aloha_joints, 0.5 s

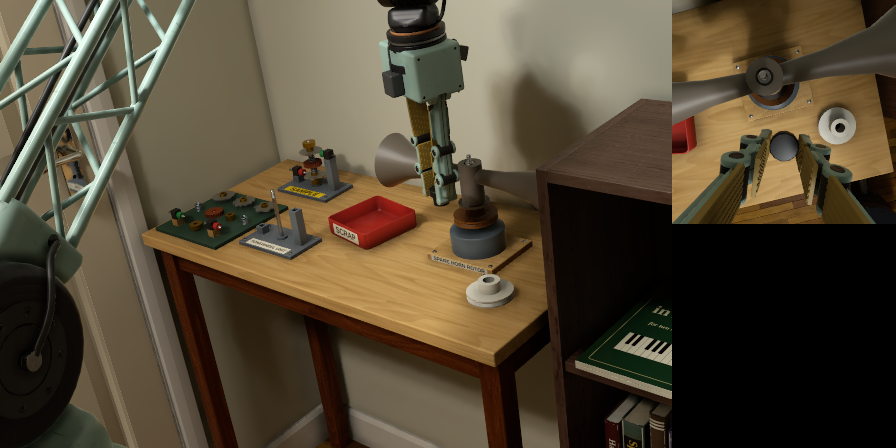R joints -17 53 81 0 45 -140, 909 271 168, 1 0 -100, -38 -92 0, 33. Torso joints 221. Camera -179 -688 794, 60 68 -42, 68 -71 -17
[-0.301, 0.930, 1.413, -0.007, 0.785, -2.444, 0.19, 0.221]

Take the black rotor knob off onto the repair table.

[-0.310, 1.018, 1.505, 0.000, 0.615, -2.104, 0.13, 0.221]
